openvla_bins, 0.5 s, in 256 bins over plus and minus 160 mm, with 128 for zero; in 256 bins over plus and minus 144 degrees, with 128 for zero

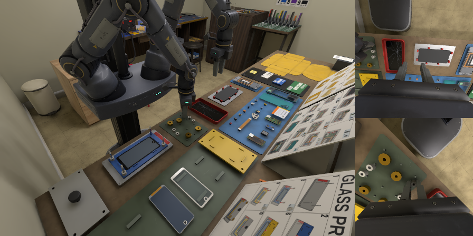R 34 -21 809, -1 76 65, -5 -65 75, 14. L 197 -223 817, -2 76 65, 72 -44 53, 35. Base. Camera 533, 1 -76 -65

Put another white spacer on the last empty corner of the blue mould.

126 115 115 128 128 128 23 128 128 128 128 128 128 81 128 128 128
